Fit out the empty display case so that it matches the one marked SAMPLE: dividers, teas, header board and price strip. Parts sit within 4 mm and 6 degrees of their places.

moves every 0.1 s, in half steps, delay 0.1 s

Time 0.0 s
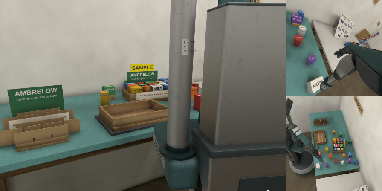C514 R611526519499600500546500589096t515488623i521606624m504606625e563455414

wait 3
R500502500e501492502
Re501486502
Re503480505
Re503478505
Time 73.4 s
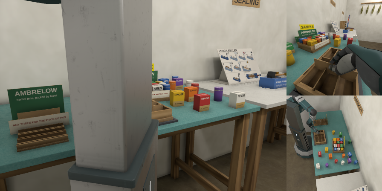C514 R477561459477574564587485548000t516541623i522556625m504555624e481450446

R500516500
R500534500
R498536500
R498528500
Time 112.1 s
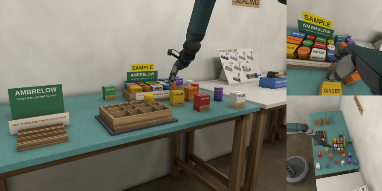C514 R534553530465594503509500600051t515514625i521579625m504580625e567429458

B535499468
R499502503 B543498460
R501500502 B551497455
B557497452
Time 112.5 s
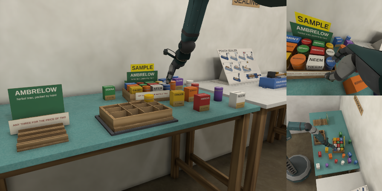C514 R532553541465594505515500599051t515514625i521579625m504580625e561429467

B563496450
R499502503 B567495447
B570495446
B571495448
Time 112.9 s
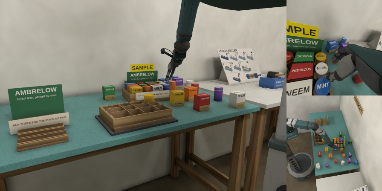C514 R534553564467594510529500596051t515514625i521579625m504580625e553429487

B572495449
B572495449
B570495452
B566495456
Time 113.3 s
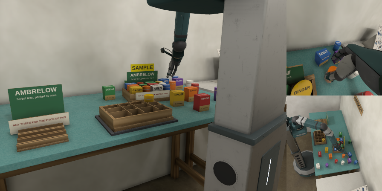C514 R540553591469594515543500590051t515514625i521579625m504580625e547429511

B561496460
B556497465
B550497469
B542497473
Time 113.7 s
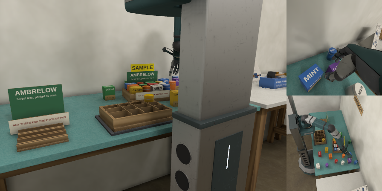C514 R548553613471594519555500584051t515514625i521579625m504580625e544429533

B534498479
R500498497 B525498487
R497498498 B515498493
B506499498
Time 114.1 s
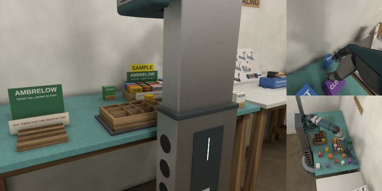C514 R553553625472594521560500580051t515514625i521579625m504580625e544429545

hold
hold
hold
hold
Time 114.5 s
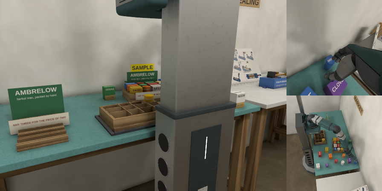C514 R552553626472594521560500580051t515514625i521579625m504580625e543429546

hold
hold
hold
hold
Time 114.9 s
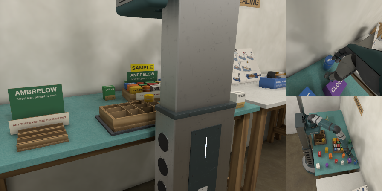C514 R553553626472594521561500580051t515514625i521579625m504580625e543429546

hold
R501502511499490492500t500497500i500503500m500503500 B500500500
R503502522496478482500
R504506534493466472500i500503500
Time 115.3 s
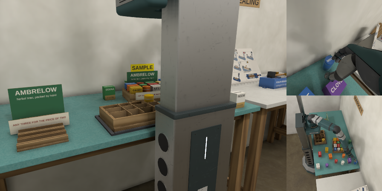C514 R553553627474594520559499581052t515514625i521580625m504581625e543429546

R506506542494458465500
R508508546494456462500
R507510543494458465500
R503528525497474478500
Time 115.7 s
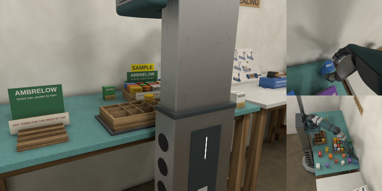C514 R555555634492599511533492594057t515511625i521583625m504583625e542436547

R501544508499490492500
R500544500
R500530500
R500516500
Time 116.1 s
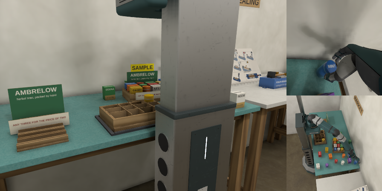C514 R556562638501600508520492598057t515511625i521583625m504583625e541448545

hold
hold
hold
R498500499t500511500i500488500m500488500
R497500498t500504500i500498500m500499500
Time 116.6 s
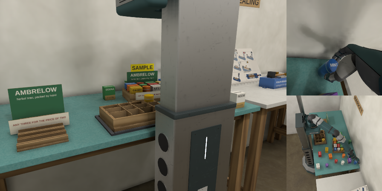C514 R556564638501600508521492597057t515511625i521583625m504583625e541450545

Rt500504500i500497500m500497500
Rt500504500i500495500m500495500
Rt500504500i500495500m500495500
Rt500504500i500495500m500495500
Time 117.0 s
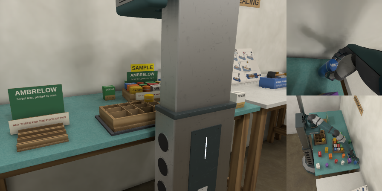C514 R555564637501600509521492597044t515518625i521577626m504577625e541450545

Rt500503499i500499499m500500499
R500496500t500508498i500496499m500499499
R500472500t500509498m500498499
R500442500i500495500
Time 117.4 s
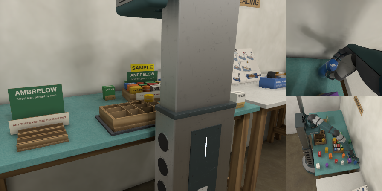C514 R555564637501600508521492597041t515519624i521574625m504575625e541450545

R497408498m500497499
R486392492500498500500t501507499
R451414475500492500500
R413456453498486499500
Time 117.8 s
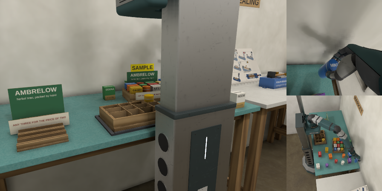C514 R553545636501600509520491598040t515520624i521574626m504575625e541431547

R388484442498482499500
R382494440500482500500
R382500437499480502500
R382500437497480500500
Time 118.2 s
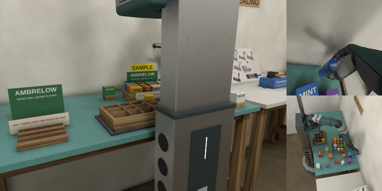C514 R531541624500600510507490599040t515519624i521574626m504575625e532416547

R381500439497478500500
R379500437500478500500
R379498437500476500500
R379498437499476502500
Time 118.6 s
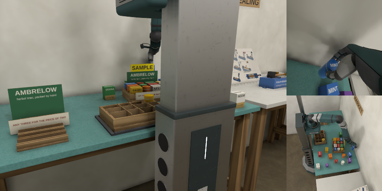C514 R507541611499600509491491599040t515519624i521574626m504575625e519410545

R381498439499476502500
R382500437499476502500
R382500437500474500500
R380500436500474500500
